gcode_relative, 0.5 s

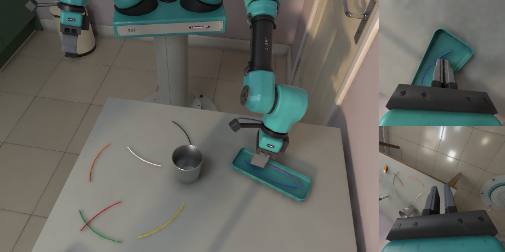R 565 -292 210, 38 -26 -89, -91 -25 -31, 13. L 870 218 25, 24 -27 -93, -91 28 -31, 2. Camera 1354 -2 768, -64 4 -77, 7 100 -1

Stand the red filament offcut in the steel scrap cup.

T2 G91 G1 X0.0 Y0.0 Z0.0 A0.0 B0.0 C0.0 S13.4
